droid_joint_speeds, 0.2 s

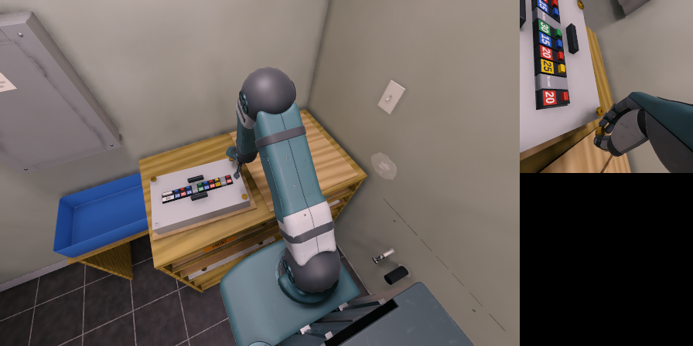R joints 2 40 119 -22 -35, 599 -27 130, 17 -35 -92, 90 43 0, 15, tips 15 33 124, 21 63 125, 4 63 125. Torso joints 748. Base. Head -24 54. Camera 7 143 870, 54 -24 -81, -41 -91 0

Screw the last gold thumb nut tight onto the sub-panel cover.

[-0.53, -0.14, 0.31, -0.20, 0.02, 1.00, 0.000, 0.000, 0.000, 0.000, 0.000, 0.000, 0.000, 0.000, 0.000, 0.000, 0.000, 0.000, 0.00, 0.00, 0.00]
